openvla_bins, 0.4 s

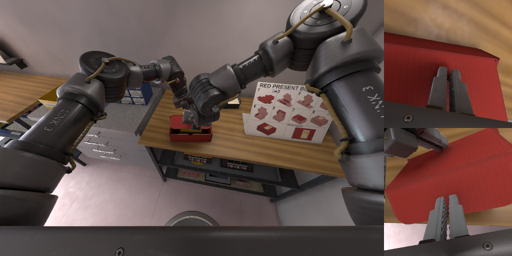R 4 -28 599, -17 9 98, 98 14 16, 6. L -8 -91 733, 31 55 77, 95 -20 -24, 6. Base. Head 0 50. Camera 623, 0 -64 -77

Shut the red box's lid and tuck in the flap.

128 141 142 130 127 128 18 128 128 128 128 128 128 18 128 128 128 128 128
